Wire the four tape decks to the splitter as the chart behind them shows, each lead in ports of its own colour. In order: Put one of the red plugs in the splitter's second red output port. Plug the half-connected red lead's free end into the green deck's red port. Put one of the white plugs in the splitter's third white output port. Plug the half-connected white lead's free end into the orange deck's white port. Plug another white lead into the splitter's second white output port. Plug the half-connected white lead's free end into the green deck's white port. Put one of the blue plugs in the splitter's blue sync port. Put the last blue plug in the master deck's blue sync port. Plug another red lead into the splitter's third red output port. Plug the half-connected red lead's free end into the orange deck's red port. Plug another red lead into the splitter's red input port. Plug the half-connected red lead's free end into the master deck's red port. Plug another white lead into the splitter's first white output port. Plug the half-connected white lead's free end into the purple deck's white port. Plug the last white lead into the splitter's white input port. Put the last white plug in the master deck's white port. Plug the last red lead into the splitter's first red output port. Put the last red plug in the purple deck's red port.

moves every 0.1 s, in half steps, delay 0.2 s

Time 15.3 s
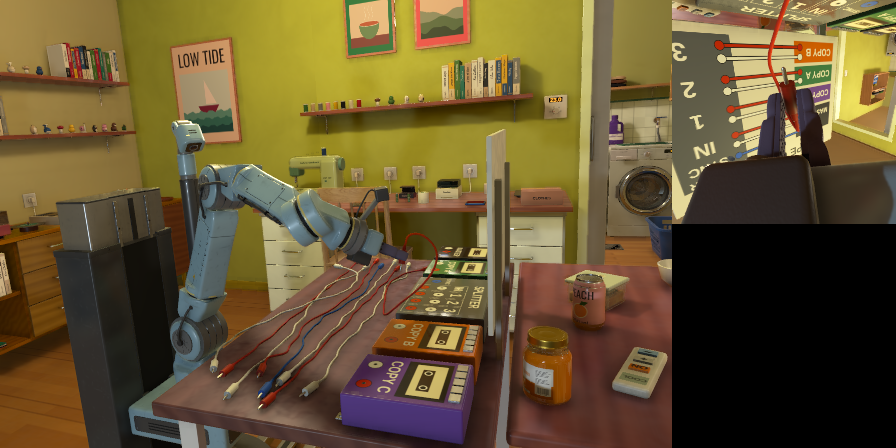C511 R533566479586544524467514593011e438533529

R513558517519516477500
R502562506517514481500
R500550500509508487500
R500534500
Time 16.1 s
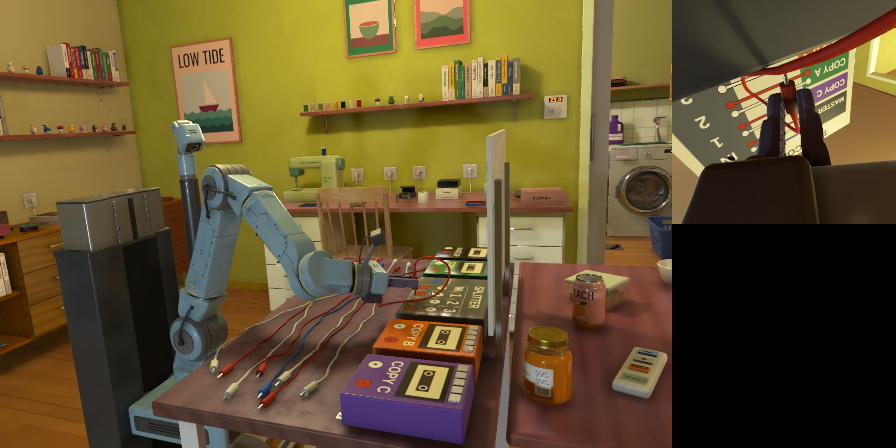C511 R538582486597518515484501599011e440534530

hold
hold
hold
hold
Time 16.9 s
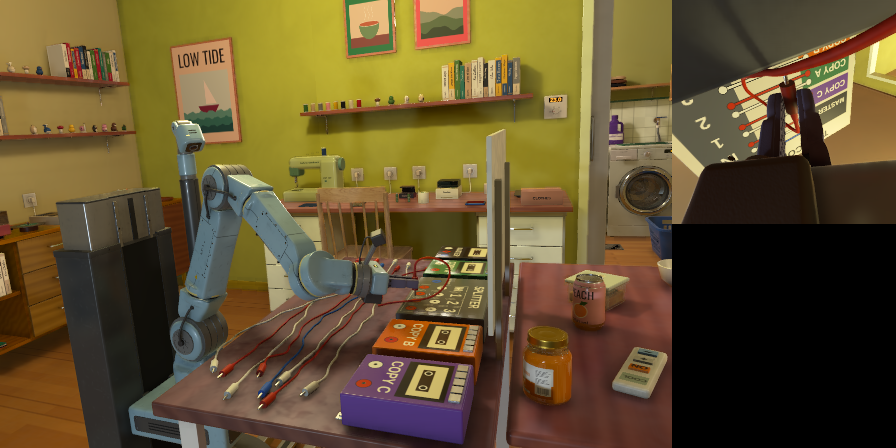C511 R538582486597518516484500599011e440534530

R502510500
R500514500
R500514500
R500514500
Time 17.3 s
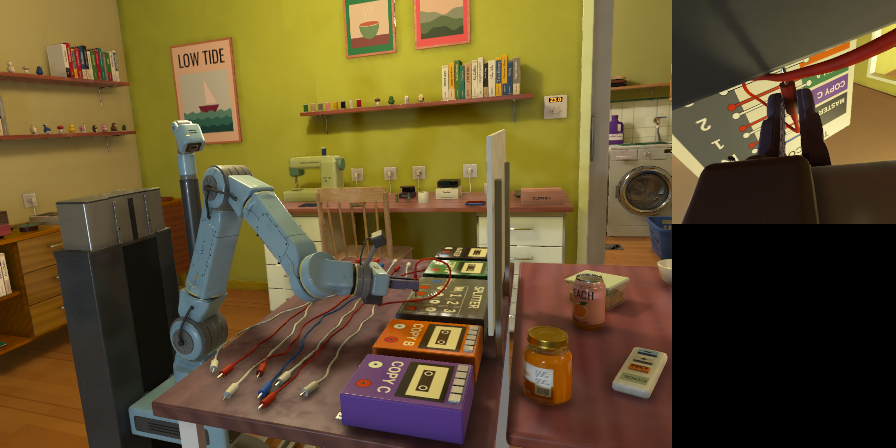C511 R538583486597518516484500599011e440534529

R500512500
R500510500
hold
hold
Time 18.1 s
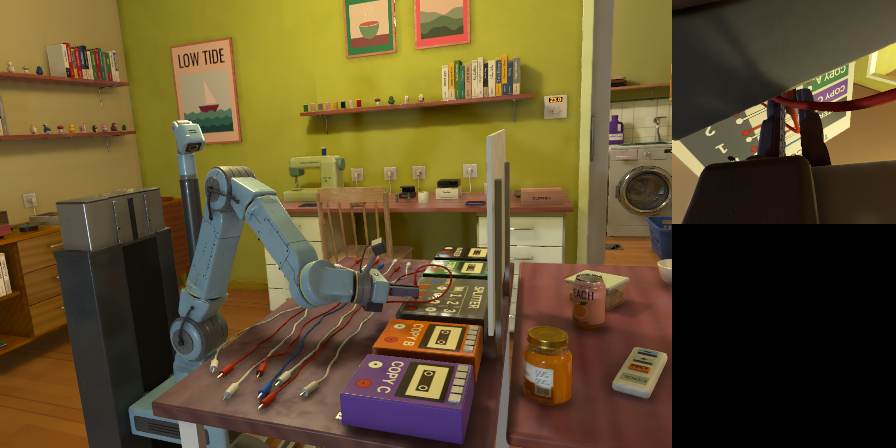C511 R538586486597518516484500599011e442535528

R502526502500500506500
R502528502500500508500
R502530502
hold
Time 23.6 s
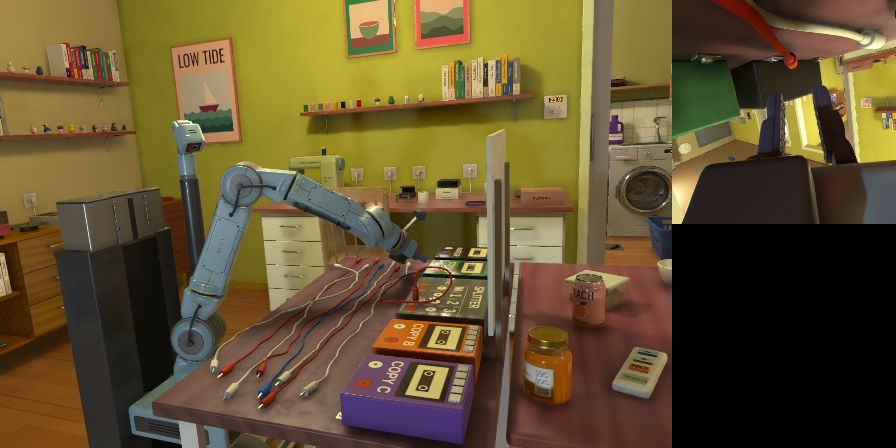C511 R556594570568557546444500583023e446534546

R502530506
R502524502500498500500
R500514500500498500487
R498506502
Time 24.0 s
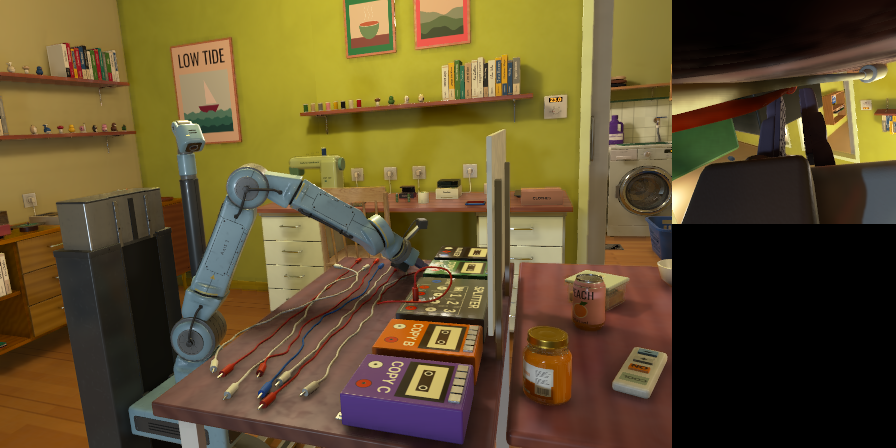C511 R557600572568557546444500583013e449535546

hold
hold
R498500502
R493498510
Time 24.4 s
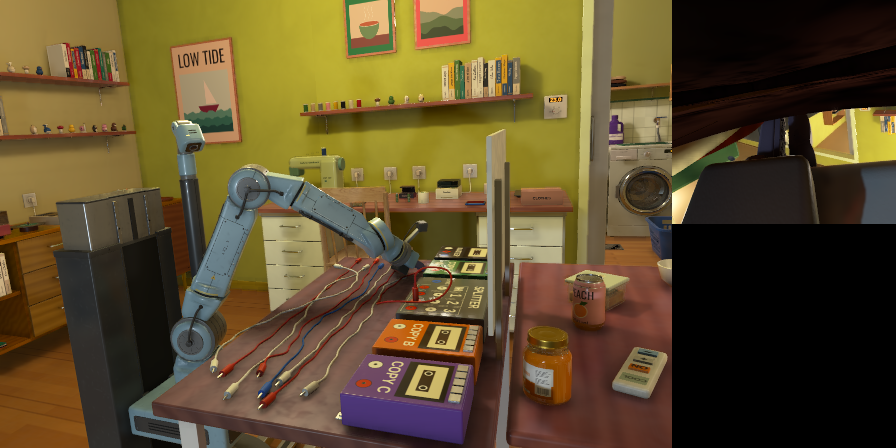C511 R557601572568557546444500583004e450536546

R489496517
R485498521
R487502519500500500510
R493502512
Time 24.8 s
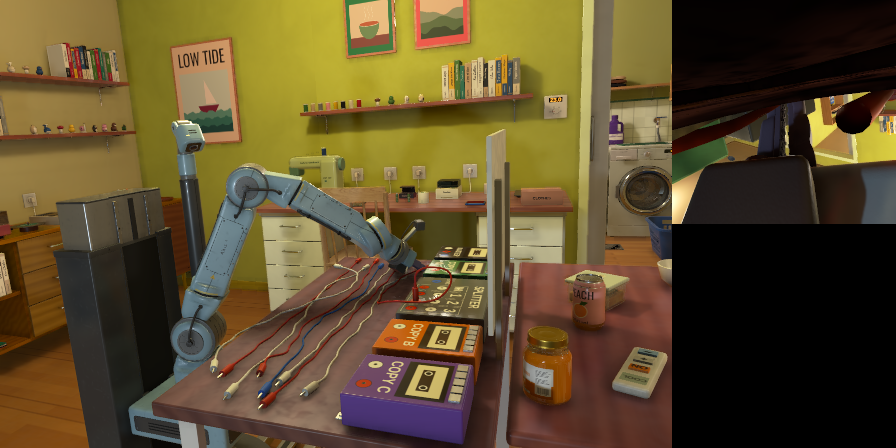C511 R555601574568557546444500583004e449535546

R496502504
hold
hold
R502498498
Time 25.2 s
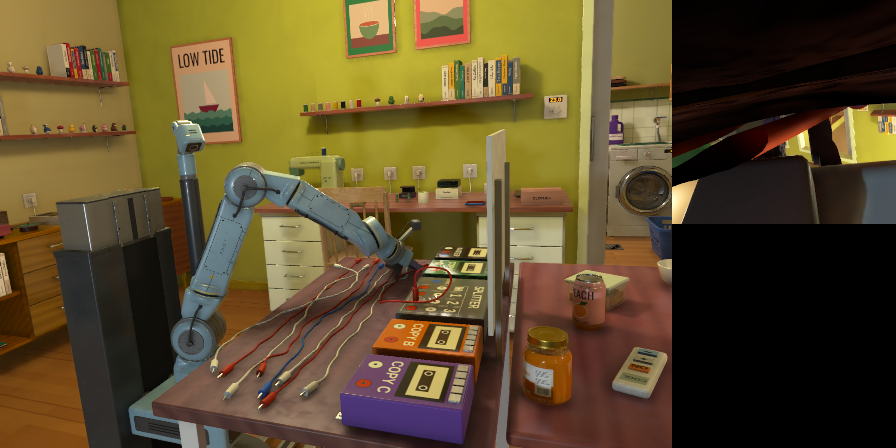C511 R554601577568557546444500583016e448535547

R504496498500500500505
R502492498
R500484498
R500474496500498500500
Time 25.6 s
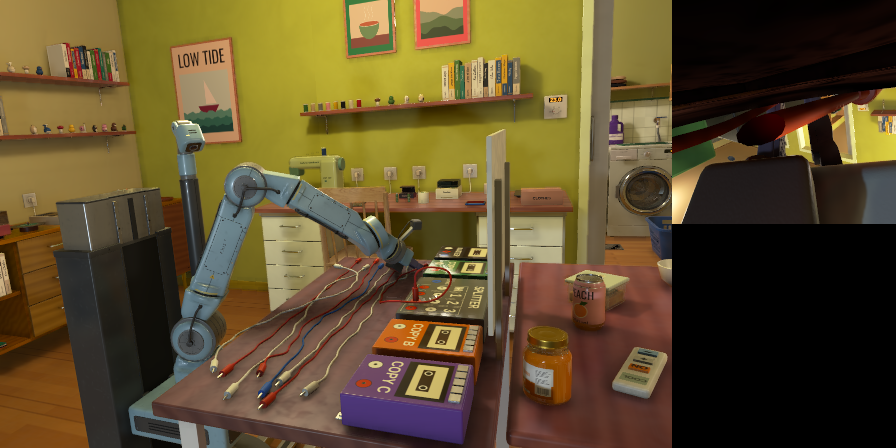C511 R554601576568557546444500583019e448535547

R500470494500496500500
R497478490500496500500
R497488490500496500500
R498494494
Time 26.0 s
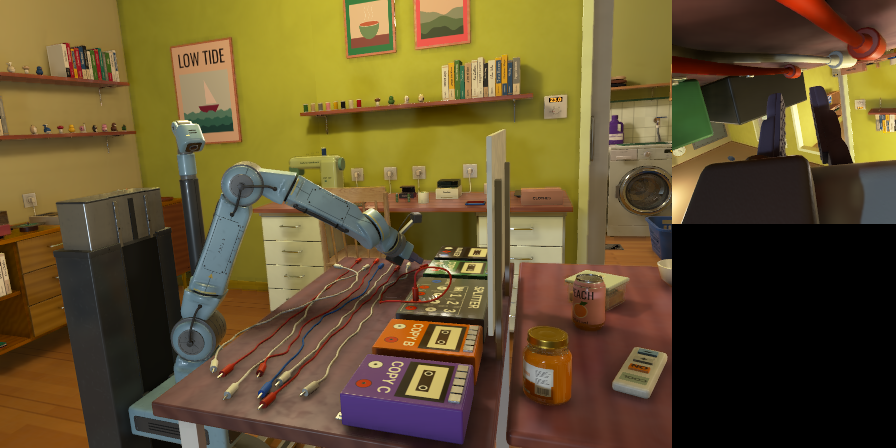C511 R554596576567557547442500582021e446534547

R500498498
hold
hold
hold
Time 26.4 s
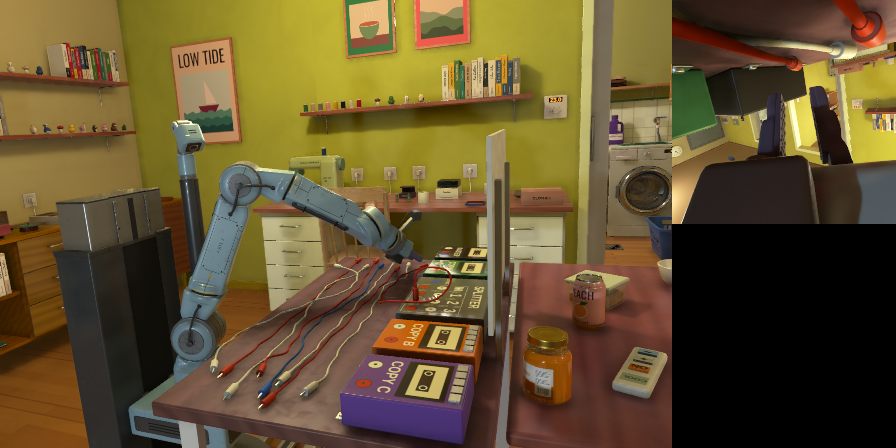C511 R553594574566557548441500581021e445534547

hold
R513508513500490500496
R525518525500480500500
R527528525500480500500
R519528521500484500500
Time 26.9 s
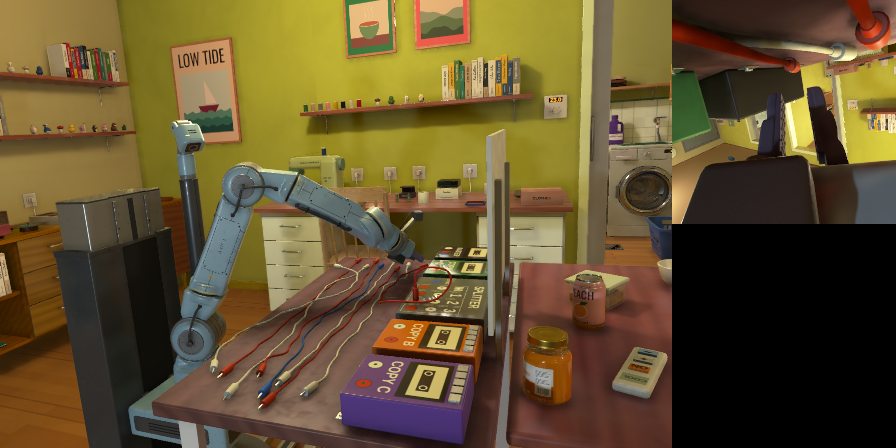C511 R555596576564557552437500578017e447534547

R513526513
R504518506500498500483
R498506502
R498502502
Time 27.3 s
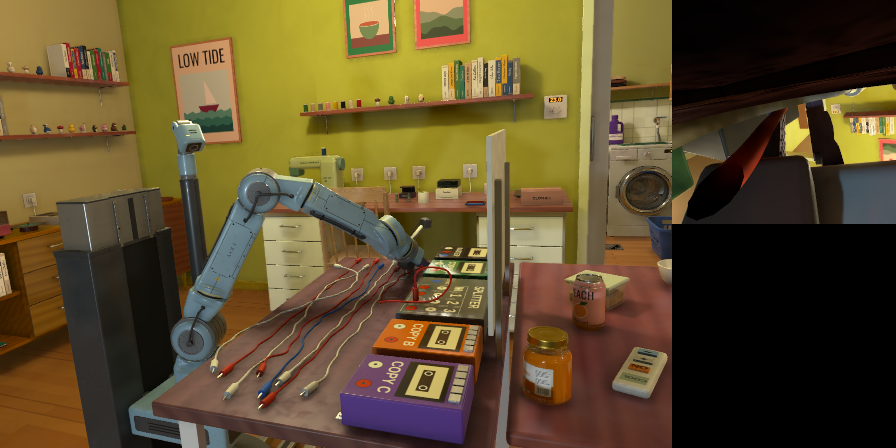C511 R559601580558558557430500571017e455539546

R498502502
hold
hold
hold
R496484502
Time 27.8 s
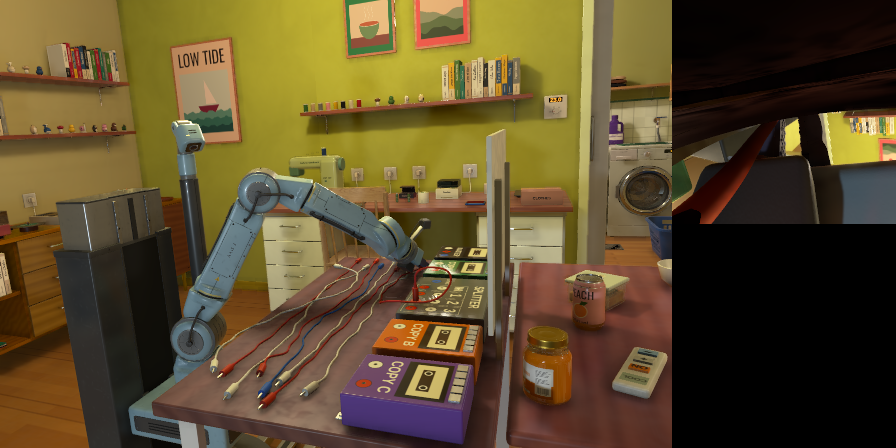C511 R559601580559557557430500572011e455539546

R494466502498498500500
R494452502486490503500
R494452500474484507500
R496452492468484508500
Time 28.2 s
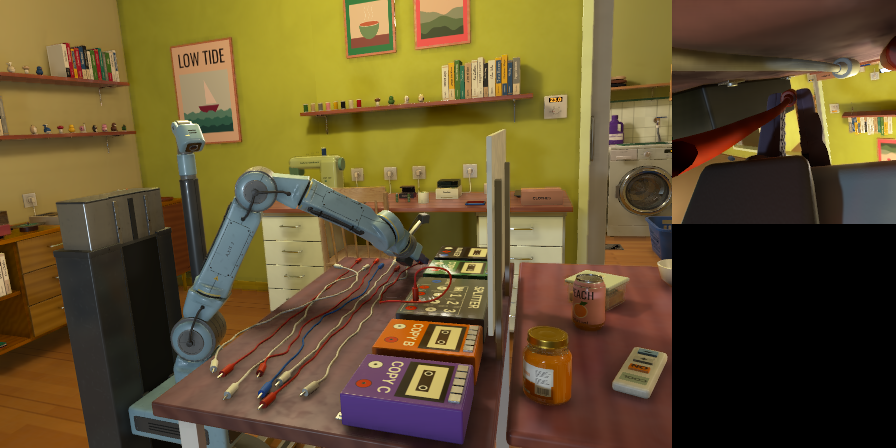C511 R558597581558559557429501570011e454538547

R497454484466482508500
R497460476464482508500
R496462470466482508500
R498464466466482508500
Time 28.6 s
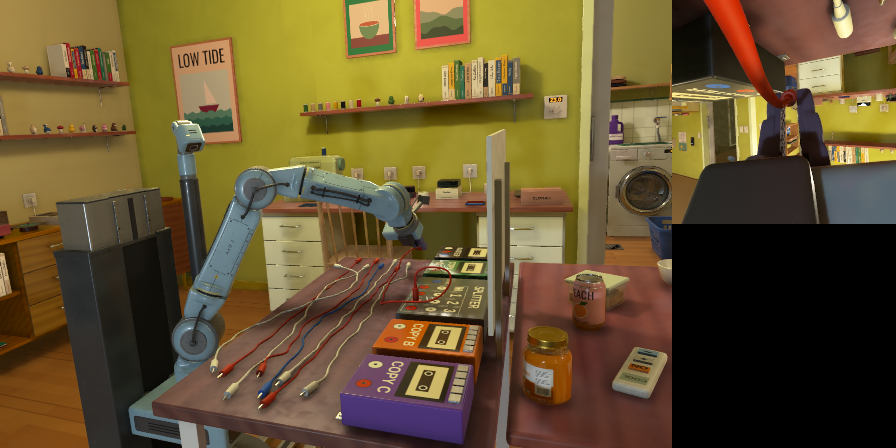C511 R557587578547574548420512559011e453537551

R500468464466482508500
R500470464466482508500
R500468464466480508500
R500470462466480508500
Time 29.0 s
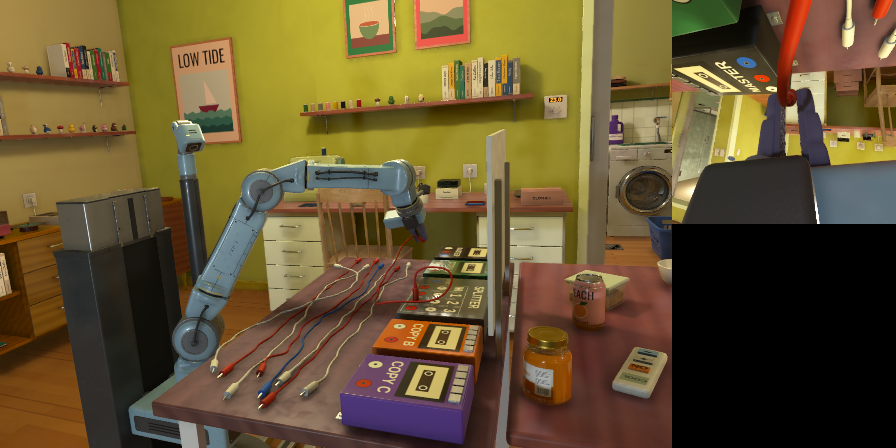C511 R556579571537587533412520543011e456539552

R500472462466482508500
R500472462466482508500
R500474462466482508500
R502476458466482508500
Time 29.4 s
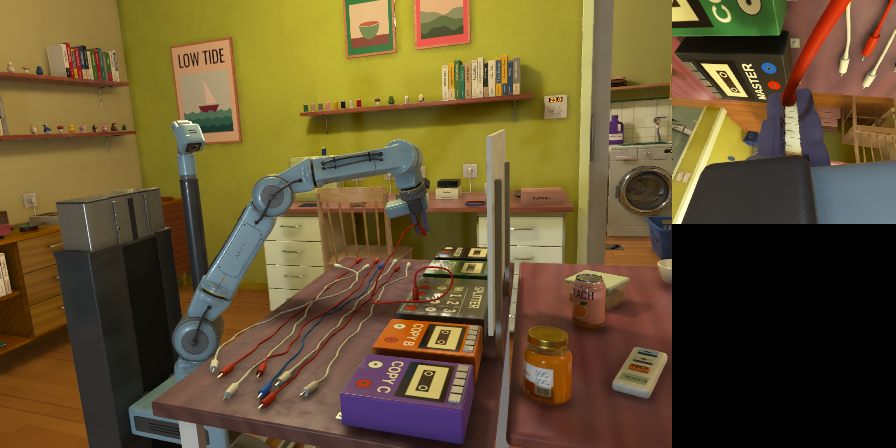C511 R556572563528595515406523525011e462543553

R502478458466482508500
R504482456466482508500
R503486454466482506500
R505492454466480508500
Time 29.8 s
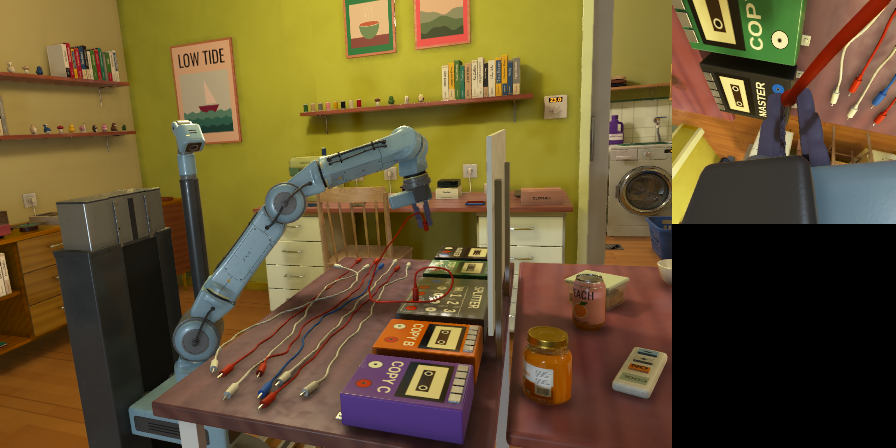C511 R556567554521598494403522506011e470548555

R505496454466482508500
R508512456466482508500
R506522460466482508500
R505534474466482508500
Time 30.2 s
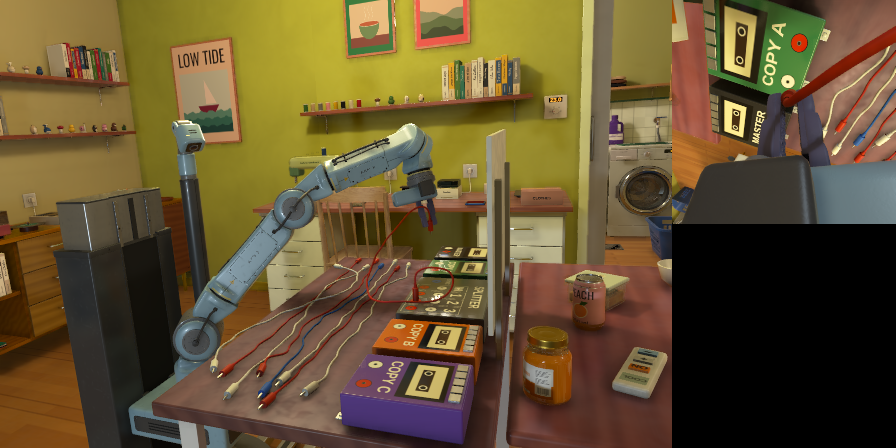C511 R557566544518594473402515488011e475552556

R501544486466482506500
R498550496470482506500
R498552498474486505500
R500542500
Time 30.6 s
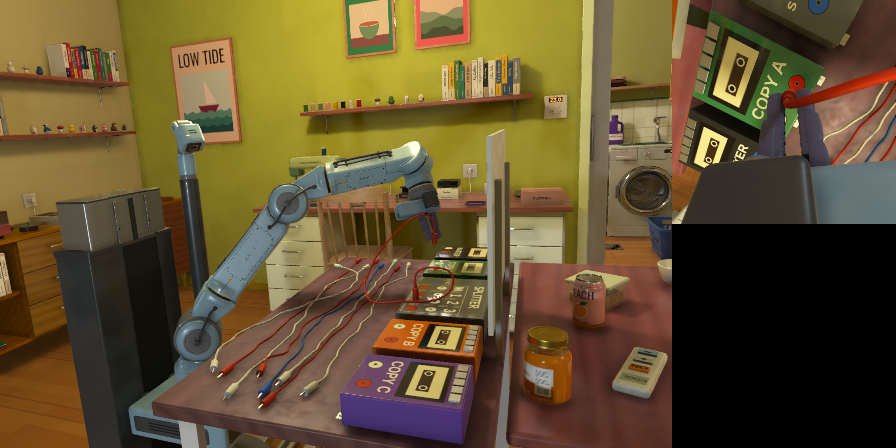C511 R558574539518586453404505472011e471549559

R500530502496498500500
R500518500
hold
hold
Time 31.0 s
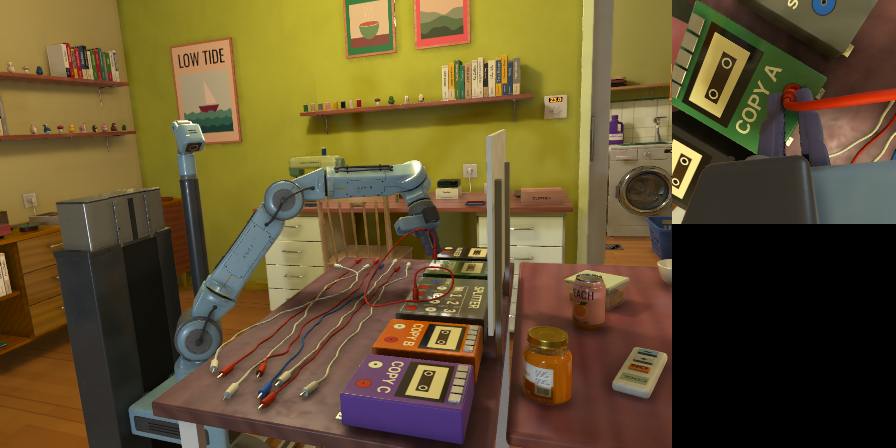C511 R558582539519582446406500467011e468547562

hold
R500504502
R500510502
R500514502
R498516500
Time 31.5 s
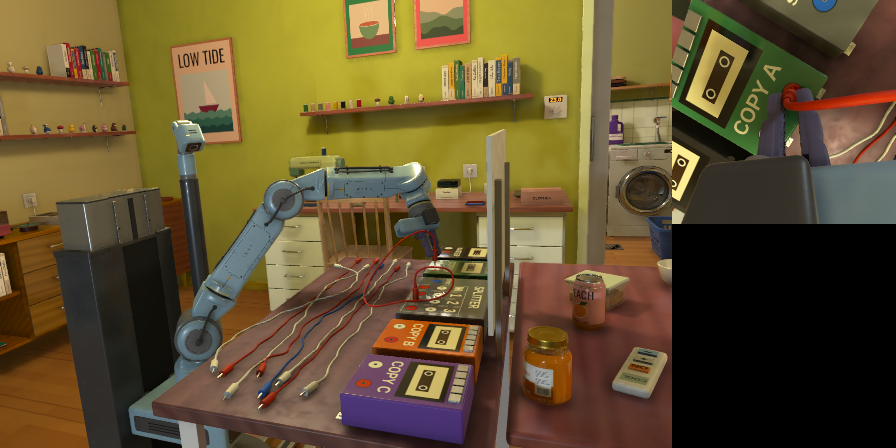C511 R558583539519582446406500467011e468547562

R500522500
R500532500500500502500
R500546500502500506500
R500548500504500508500
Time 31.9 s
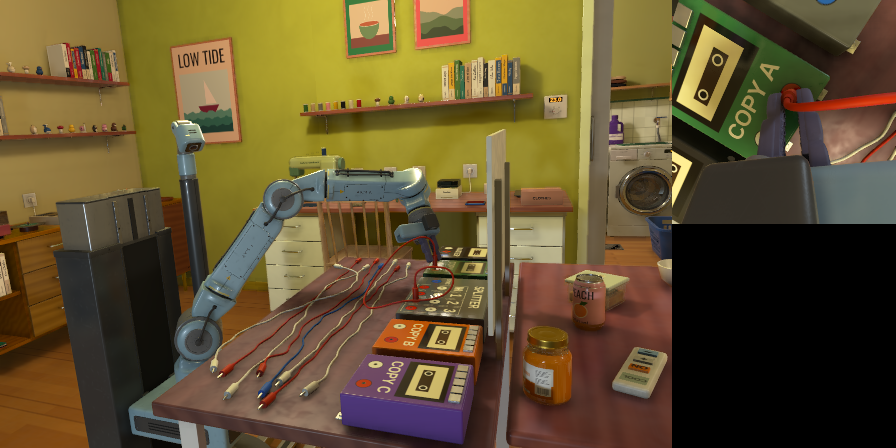C511 R558587539519582446406501467011e467547562

R500550500
hold
hold
R500534498
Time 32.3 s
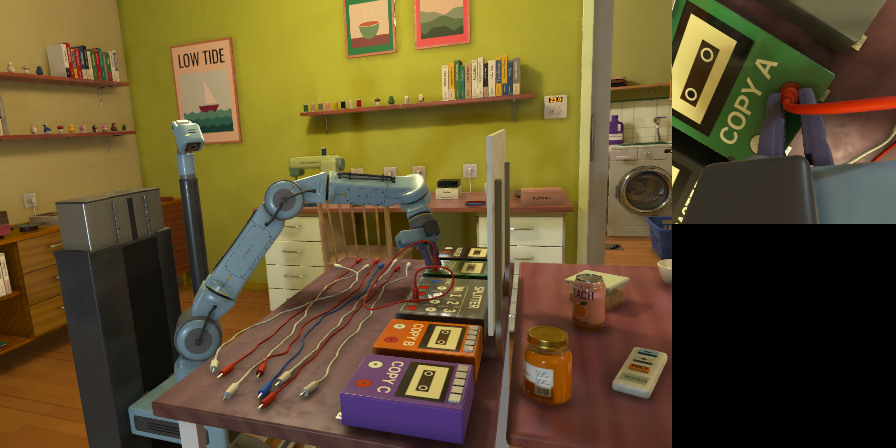C511 R558590539519582446406499466012e468547562

R500518498502502504500
R500502498500502502500
R498498498
hold
R500498498500500500500
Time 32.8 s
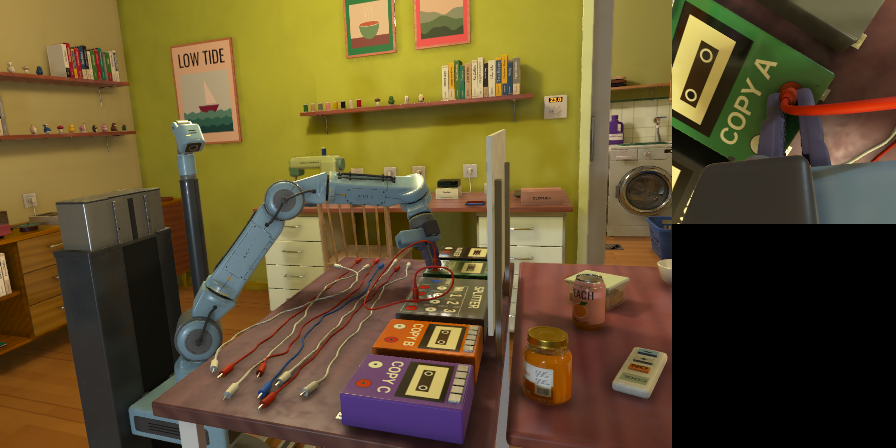C511 R558590539518582446406500467011e468548562

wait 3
R500496498498500498500
hold
hold
R500498498500500498510
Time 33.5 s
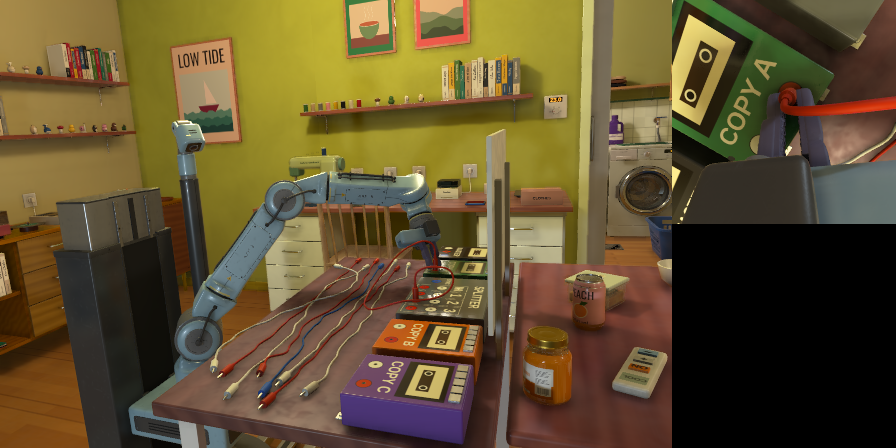C511 R558590539518582446405500467011e468548562

R500498498500500498509
R498498500
hold
hold
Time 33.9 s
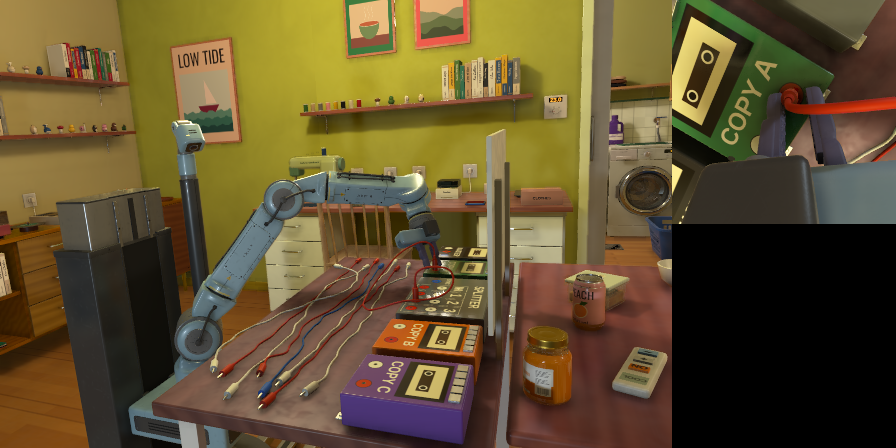C511 R558590539519582446405501467018e467547562

R502496504
R502492508498500500503
R501480514
R495464518502500502500
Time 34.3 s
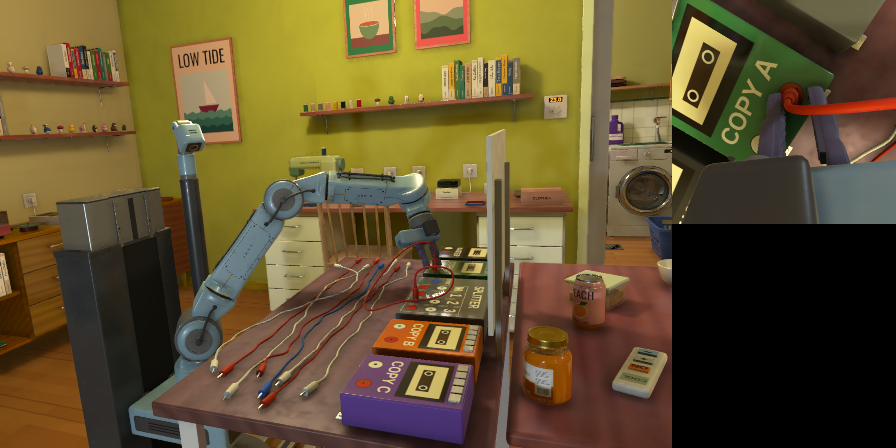C511 R558589539519582446405501467020e468547562

R491448525510502501500
R490436529518506501500
R488438529526508501500
R487446527532510500500
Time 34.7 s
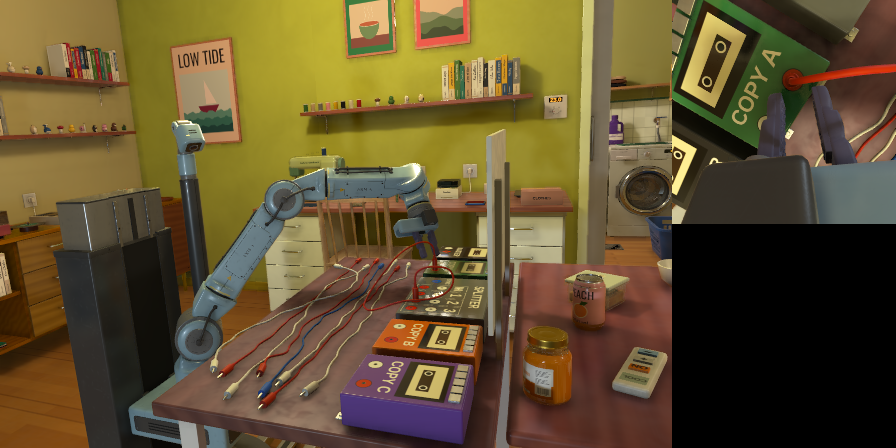C511 R557582543518583448405501468023e468547563

R481452525536512500500
R475456523538512502500
R467458522538512502500
R463466522536510502500
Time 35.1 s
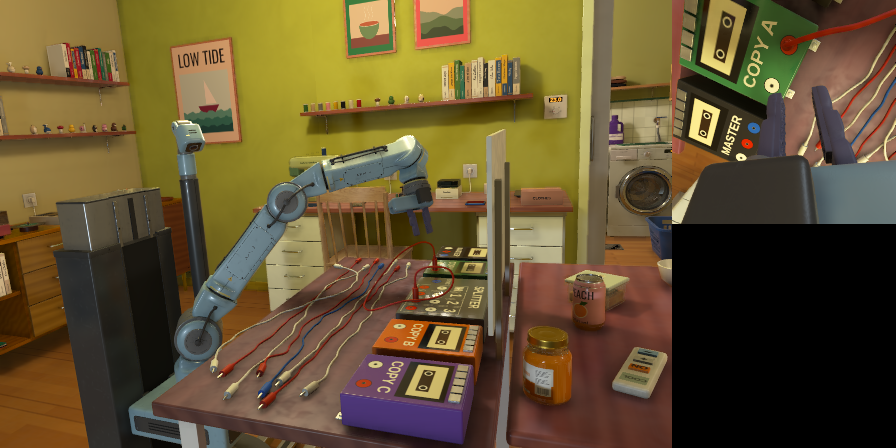C511 R554570549515593467403507476023e470549561

R459470524536510502500
R457472528536512502500
R468482538536512500500
R481494547536512500500
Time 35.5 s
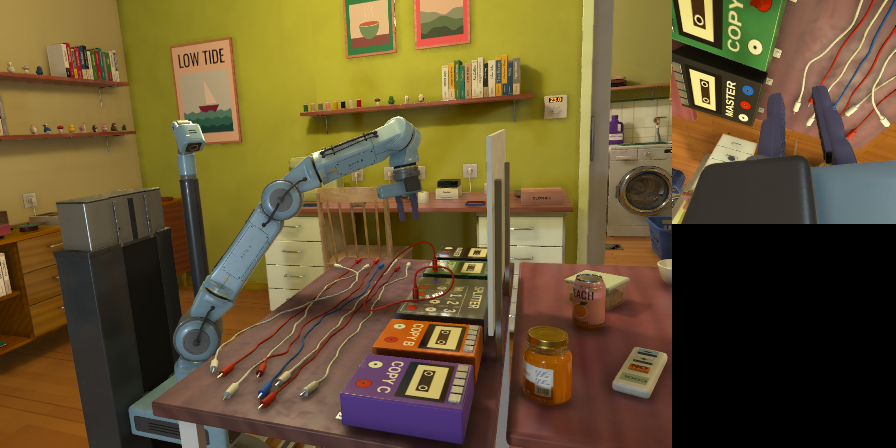C511 R546562554513599493402512486023e466546556

R497510548536512502500
R511524545536510502500
R514536539536510500500
R512542533538512500500
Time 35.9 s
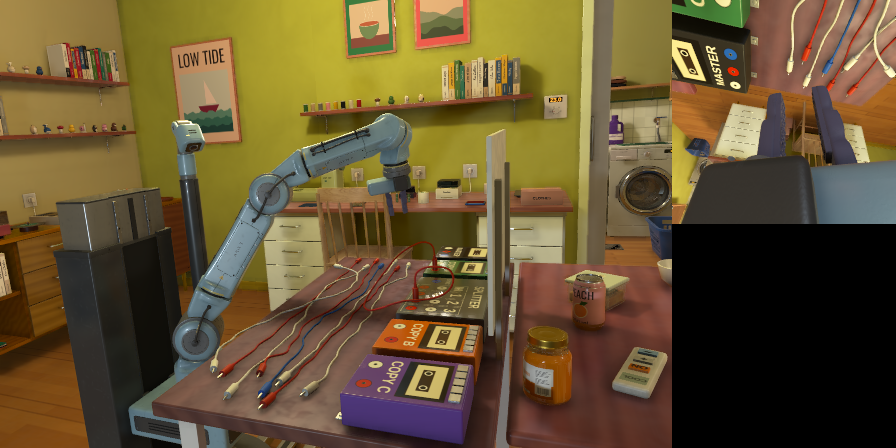C511 R542560563513598518401513499023e461542553

R510546528538512500500
R509552524536512502500
R507554522536512502500
R507554518536512500500
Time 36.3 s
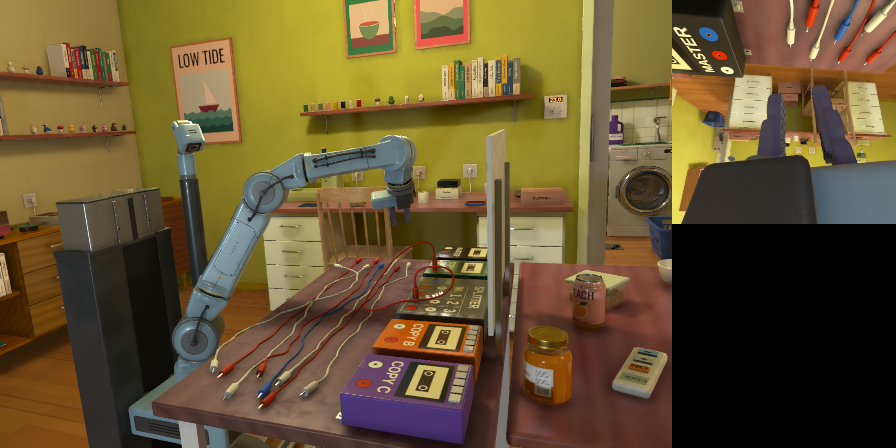C511 R544568570514590540401512509023e458540551

R505554518536510500500
R505556516536510500500
R505554514536510500500
R503550512532510500500
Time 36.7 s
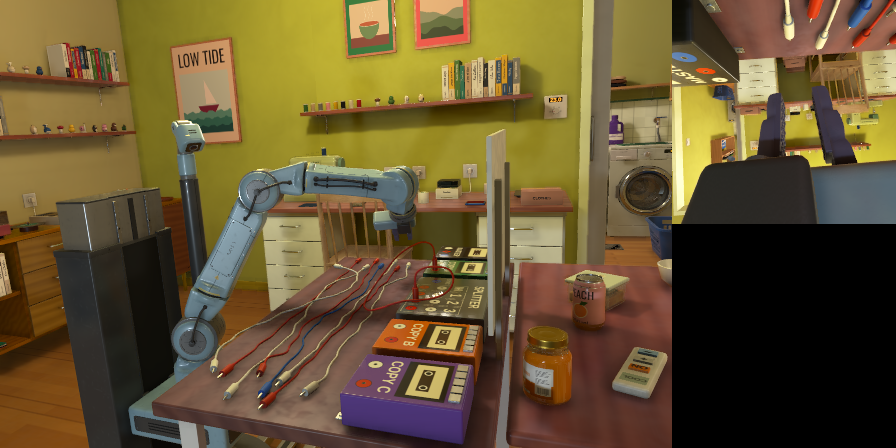C511 R546581575519575564402507521023e456539548

R503540510522508501500
R502528508512504501500
R500516504
hold
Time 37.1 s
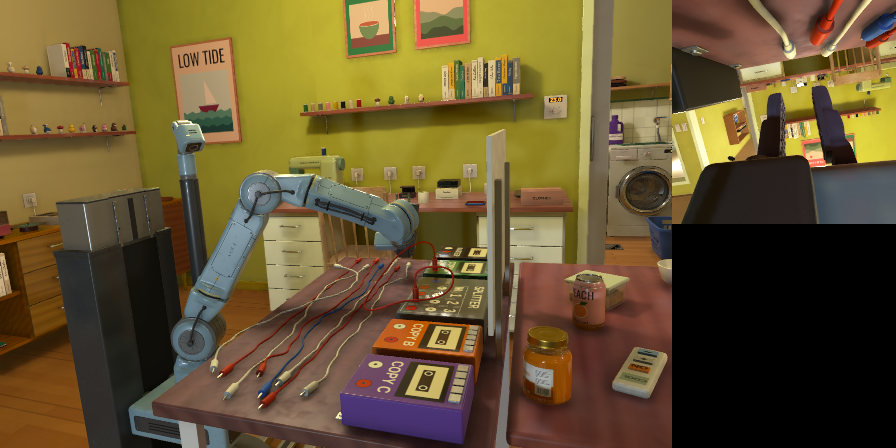C511 R547590578523560577404501528023e457540546

hold
hold
R505510518500498500494
R510522534
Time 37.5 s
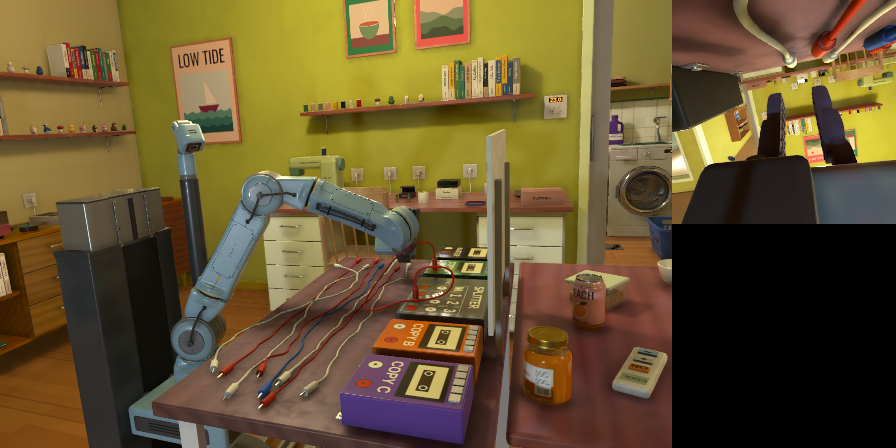C511 R547593579524557579404500529023e458540545

R510532538
R506532528
R503528516
R500518506500500500483
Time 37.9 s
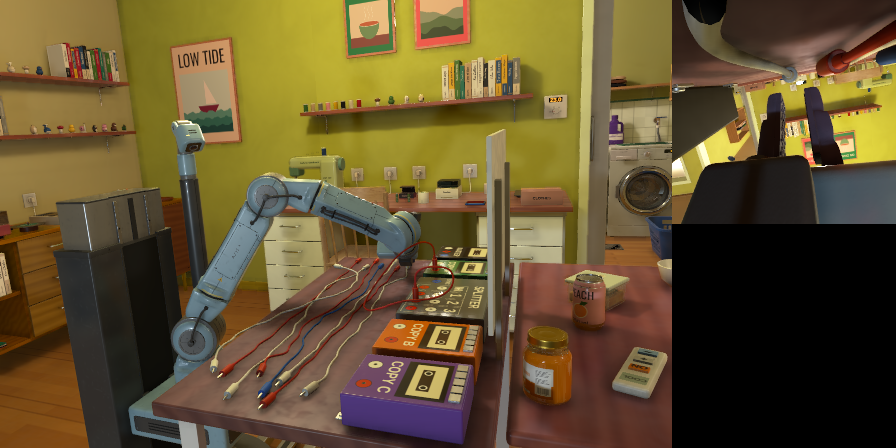C511 R549597584523557579404500528017e461542547

R498508500
R496504500
hold
hold
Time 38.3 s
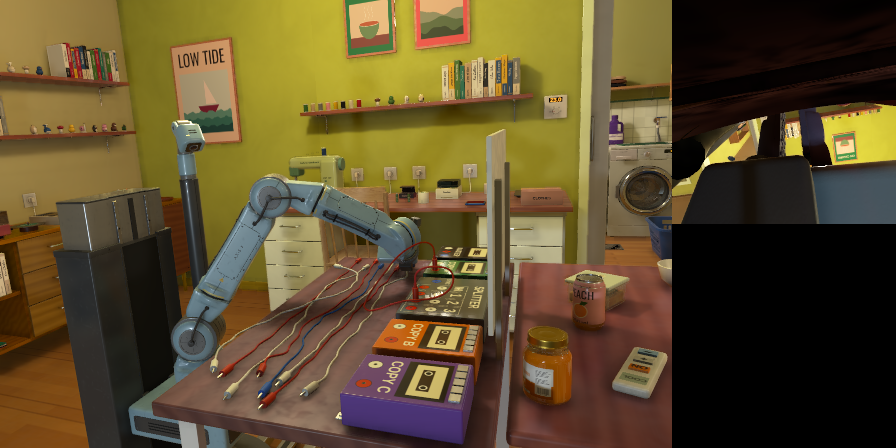C511 R549601586523557579404500528011e462542548

hold
R498486500
R498464498496498500500
R497438488486492495500
R497428476475484491500
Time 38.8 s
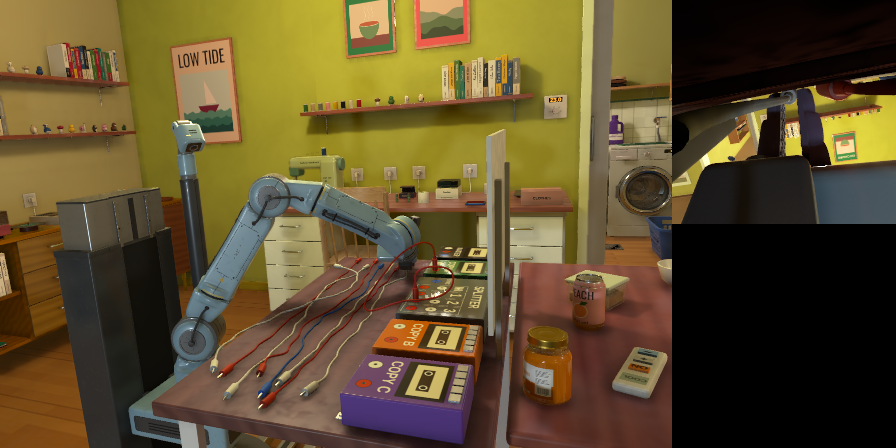C511 R549599586523557579404500528011e462542548

R491436452471482490500
R488452431469482492500
R487462419469482492500
R487470417469482490500
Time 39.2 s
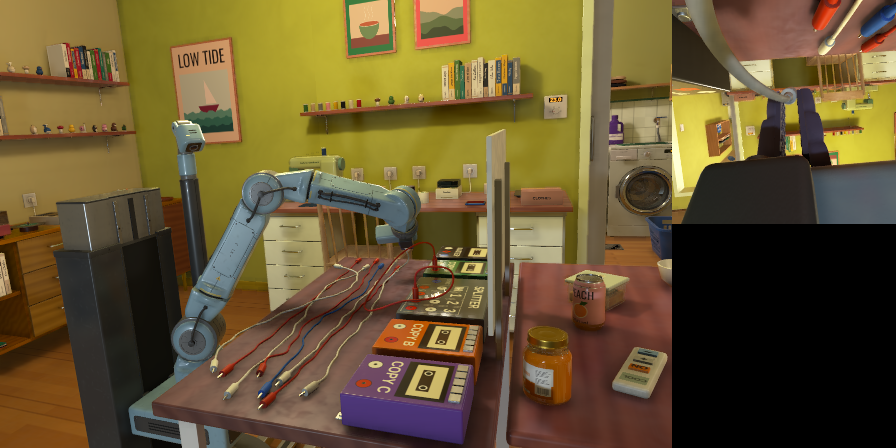C511 R547586579519569570402510516011e458540548

R485474417469482490500
R485472415469482490500
R485472417469482492500
R485472417469482492500
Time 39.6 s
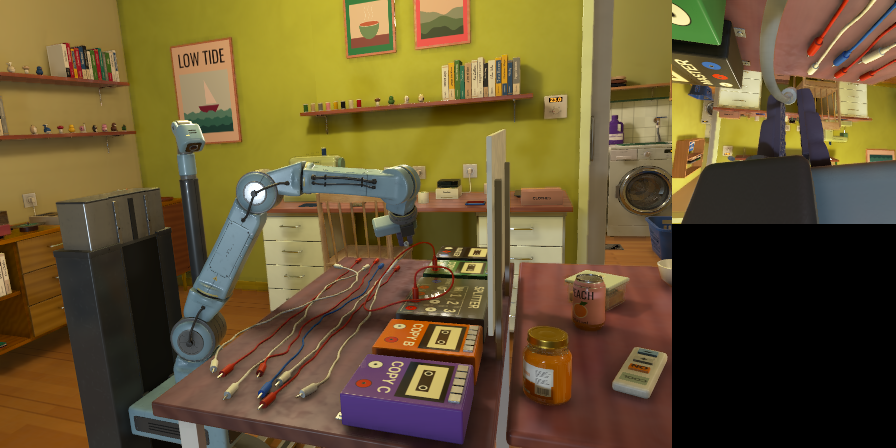C511 R544579560516583554402519500011e456539544

R487474417469482490500
R487474415469482490500
R489476416469482492500
R493478414469482492500
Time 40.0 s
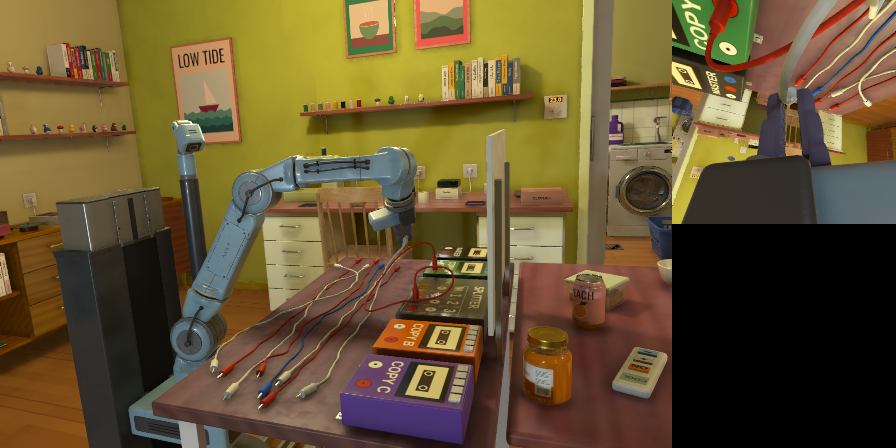C511 R541573544516591538404524484011e454538541

R495482414469482490500
R497484412469482490500
R499484412469482490500
R503488412469484490500
